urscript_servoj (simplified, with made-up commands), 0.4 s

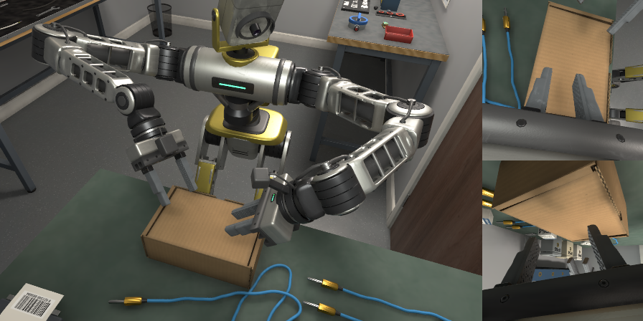R joints 119 39 -106 114 -89 40 12, 469 -10 988, 44 58 -68, -88 43 -21, 63. L joints 110 42 -102 74 -35 75 -64, 519 126 1006, -4 -72 -70, -100 3 2, 28. Torso joints 289. Base. Camera 874 210 1495, -72 -16 -68, -26 96 4
right: servoj([2.0769, 0.6850, -1.8546, 1.9976, -1.5592, 0.7009, 0.2127])
right: rq_move(109)
left: servoj([1.9149, 0.7332, -1.7729, 1.2907, -0.6170, 1.3015, -1.1136])
left: rq_move(190)
set_torso([0.289])
set_base([0.000, 0.000, 0.0000])

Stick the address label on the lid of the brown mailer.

right: servoj([2.1265, 0.6716, -1.9358, 1.9190, -1.7375, 0.7921, 0.1106])
right: rq_move(128)
left: servoj([2.0181, 0.6943, -1.8208, 1.3113, -0.7290, 1.3665, -1.0249])
